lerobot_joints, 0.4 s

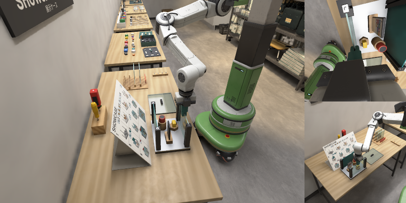R joints 5 84 -117 100 78 -65 29, 754 306 164, 0 0 -100, 94 -35 0, 2. Torso joints 593. Base. Camera 1187 867 768, -33 -73 -60, -90 44 -4
{"j1.pos": 5.3, "j2.pos": 83.6, "j3.pos": -117.1, "j4.pos": 99.7, "j5.pos": 78.1, "j6.pos": -64.6, "j7.pos": 28.9, "grip.pos": 2, "t1.pos": 592.7, "forward.pos": 0.0, "left.pos": 0.0, "turn_left.pos": 0.0}

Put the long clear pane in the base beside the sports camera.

{"j1.pos": 5.3, "j2.pos": 83.7, "j3.pos": -117.1, "j4.pos": 99.7, "j5.pos": 78.2, "j6.pos": -64.7, "j7.pos": 28.9, "grip.pos": 16, "t1.pos": 592.4, "forward.pos": 0.0, "left.pos": -0.2, "turn_left.pos": 0.0}
